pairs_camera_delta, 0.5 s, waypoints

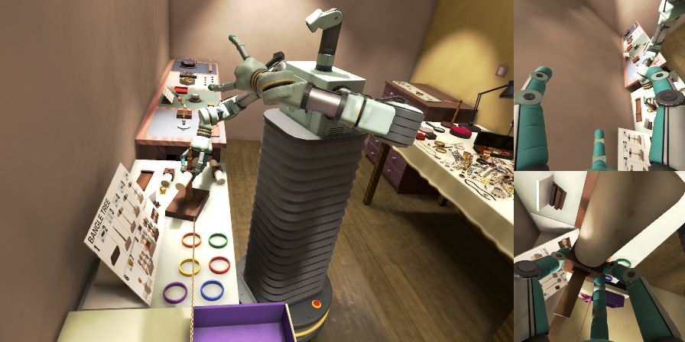R -255 5 1372, -21 98 -5, 97 20 -9, 27, tips 0 -53 146, 6 3 146, -4 3 146. L -64 -288 934, -48 -42 77, 77 22 60, 142, tips 0 82 147, 71 -41 147, -71 -41 147. Base. Camera 890, 11 -86 -49

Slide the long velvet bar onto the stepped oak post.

R: position x=-3 y=+24 z=+14 rotation rx=+0.0 ry=+0.5 rz=+0.2 grip=+7 thumb thumb_x=+0 thumb_y=+25 thumb_z=-4 index index_x=-26 index_y=-14 index_z=-21 middle middle_x=+26 middle_y=-15 middle_z=-22 | L: rotation rx=+0.1 ry=+0.0 rz=+0.0 | base forward=+0 left=+0 turn_left=+0.0
